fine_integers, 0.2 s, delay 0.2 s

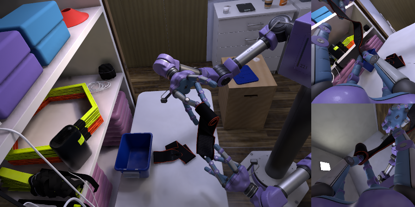R 683 -125 547, 0 97 -22, -99 -4 -16, 1, tips 0 -10 182, 116 0 177, 1 10 184, -116 0 177. L 703 -47 268, 21 -96 17, -98 -21 0, 0, tips 0 9 183, 121 0 175, 0 -10 184, -121 0 174. Camera 1078 303 1140, -30 -66 -69, -83 54 -15
68290,-12506,54661,-14593,12383,9874,119,0,-1044,18171,11584,8,17727,53,1034,18385,-11589,-3,17698,70338,-4717,26819,12174,-9871,14529,0,0,865,18258,12087,3,17462,-4,-967,18358,-12103,2,17439

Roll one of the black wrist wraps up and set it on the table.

68278,-12526,54684,-14589,12375,9878,0,0,242,17416,11573,8,17736,43,-969,17426,-11578,-3,17707,70499,-4623,25760,12178,-9883,14534,0,0,-247,17660,12126,3,17405,-6,582,17646,-12113,2,17431
